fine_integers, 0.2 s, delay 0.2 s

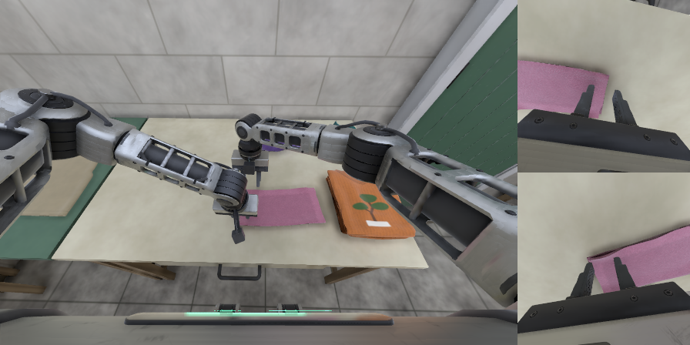R 459 26 839, -17 0 -98, -7 -100 1, 37. L 342 57 833, 17 -1 -99, 7 100 0, 34. Base. Head 0 52. Camera 115 0 1335, 62 0 -79, 0 -100 0
45858,2649,83918,31260,-1103,-2729,3662,34227,5714,83307,1012,29715,-76,3417,0,0,0,13,9072

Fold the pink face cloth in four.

44960,5180,81728,31285,270,-2767,3662,34474,5279,81661,-244,29692,24,3417,-1,-2,1,12,9072
